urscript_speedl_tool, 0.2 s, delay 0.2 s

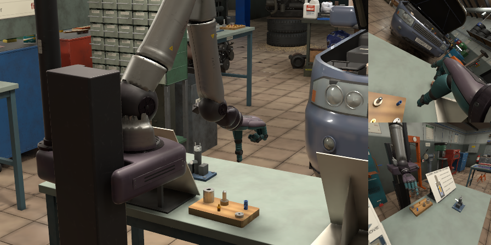R 191 561 1704, 25 94 23, 69 -34 64, 72, tips 15 -12 123, 15 105 124, 6 43 77, -10 39 70, -22 39 62. Base. Camera 1619, 0 27 96, 100 2 0

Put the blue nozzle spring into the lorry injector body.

speedl(in_tool([0.013, -0.044, 0.088, 0.41, 0.00, 0.00]), a=5)
rq_move(140)
set_thumb([0.000, 0.038, 0.002])
set_index([0.000, -0.049, 0.002])
set_middle([0.000, 0.000, 0.000])
set_ring([0.000, 0.000, 0.000])
set_little([0.000, 0.000, 0.000])
set_base([0.000, 0.000, 0.00])
